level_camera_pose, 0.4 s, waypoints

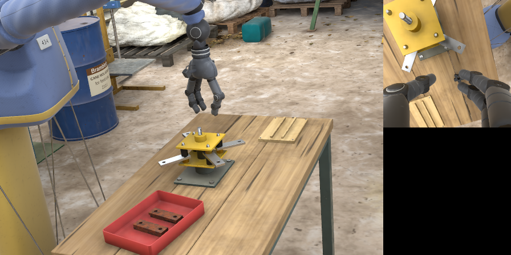R -29 647 1762, -1 100 -1, -67 0 74, 47, tips 0 -35 176, 15 35 178, -15 35 178. Base. Camera 816, -5 37 93, 99 12 0
R493662690499600499433500574047t500500500i500500500m500500500 B500500500

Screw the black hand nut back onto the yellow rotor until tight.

R496683708498600500432499574048i500501500m500501500
